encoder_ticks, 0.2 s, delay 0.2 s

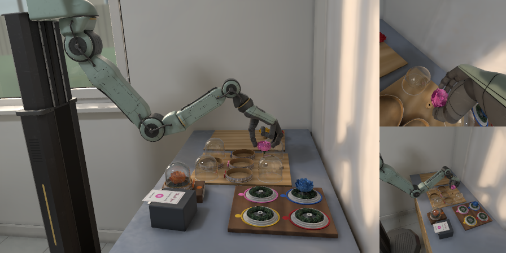R joints -8 29 91 -3 -83 4, 742 108 107, 0 0 -100, 100 7 0, 49, tips 19 20 148, 31 88 150, 8 88 150, -13 49 72. Torso joints 640. Base. Camera 750 -1186 550, -22 94 -27, 97 21 -8
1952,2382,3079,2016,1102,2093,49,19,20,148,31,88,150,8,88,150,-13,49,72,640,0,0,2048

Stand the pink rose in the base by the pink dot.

1953,2389,3086,2017,1087,2091,35,20,25,148,31,86,150,8,86,149,-13,51,71,640,0,0,2048
